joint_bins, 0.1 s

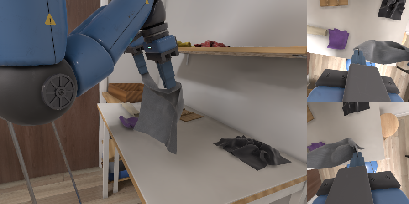R joints -40 -3 134 -16 -112 31, 388 -34 266, 41 0 -91, 0 -100 0, 3. L joints -12 -11 145 -5 -111 9, 388 169 279, 41 0 -91, 0 -100 0, 2. Torso joints 738. Base. Camera 134 -460 336, 43 87 -25, 90 -42 8

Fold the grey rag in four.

128 128 128 128 128 128 5 128 128 128 128 127 128 6 128 128 128 128
